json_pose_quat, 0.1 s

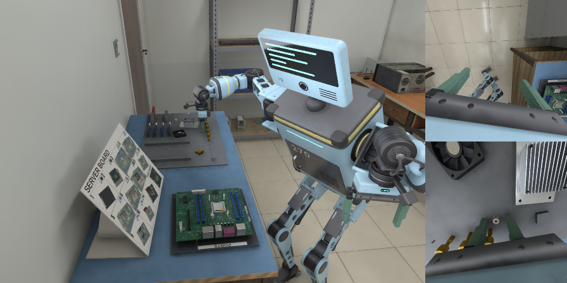R 224 -637 23, 0 0 -100, -49 -87 0, 39. L 380 379 225, -1 0 -100, 71 -71 -1, 110. Base. Camera 1019 610 751, -50 -72 -48, -82 57 -1
{"right": {"position": [0.224, -0.637, 0.023], "rotation": [0.002, -0.967, 0.255, 0.001], "gripper": 0.039}, "left": {"position": [0.380, 0.379, 0.225], "rotation": [0.004, -0.924, -0.382, 0.004], "gripper": 0.110}, "base": [0.000, 0.000, 0.000]}

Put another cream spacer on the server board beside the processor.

{"right": {"gripper": 0.000}}
